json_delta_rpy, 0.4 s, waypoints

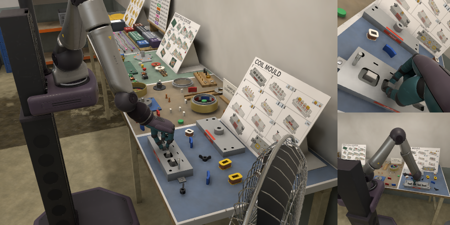R 330 -354 44, 3 -1 -100, 100 -6 3, 1, tips 15 35 124, 16 57 126, 6 45 63, -10 43 56, -22 41 51. Base. Camera 46 -1335 706, 26 85 -46, 95 -32 -4

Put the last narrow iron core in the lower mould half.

{"arm": {"position": {"x": -0.1, "y": 0.0, "z": -1.8}, "rotation": {"roll": 0.0, "pitch": 0.1, "yaw": 0.0}, "grip": 0.32, "thumb": {"thumb_x": 0.0, "thumb_y": -21.7, "thumb_z": -0.7}, "index": {"index_x": -1.0, "index_y": 21.7, "index_z": -1.7}, "middle": {"middle_x": 0.0, "middle_y": -1.8, "middle_z": 6.3}, "ring": {"ring_x": 0.0, "ring_y": -1.7, "ring_z": 5.9}, "little": {"little_x": 0.0, "little_y": -1.5, "little_z": 4.7}}, "base": {"forward": 0.0, "left": 0.1, "turn_left": 0.0}}
